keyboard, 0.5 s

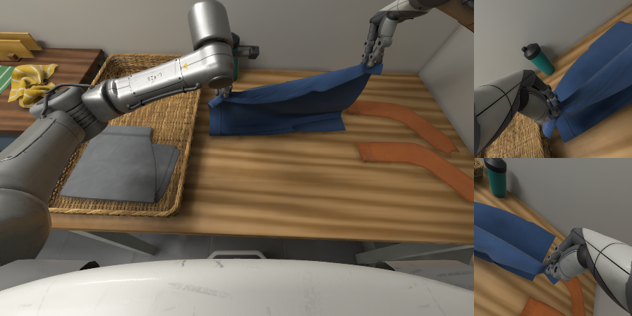R 344 320 495, 0 97 -25, 1 25 97, 0, tips 17 40 135, 26 54 136, 10 56 136, -11 52 132. L -33 418 490, 1 99 -13, 0 -13 -99, 0, tips 17 -42 134, 26 -58 136, 6 -58 136, -11 -51 131. Base. Head 0 58. Camera 1346, 0 85 53, 100 0 0

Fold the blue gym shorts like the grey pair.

R> f9 w2 L> f3
